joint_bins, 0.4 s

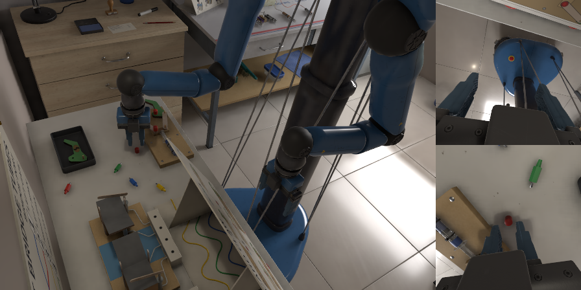R joints 1 4 104 0 -109 -64, 457 -221 53, 0 0 -100, 89 -45 0, 26. L joints -10 -34 139 0 -105 10, 223 190 70, 0 0 -100, 0 -100 0, 94. Torso joints 725. Base. Camera 750 521 838, -46 -54 -71, -82 57 10

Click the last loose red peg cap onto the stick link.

127 128 124 128 131 129 70 129 128 128 128 128 128 255 128 128 128 128
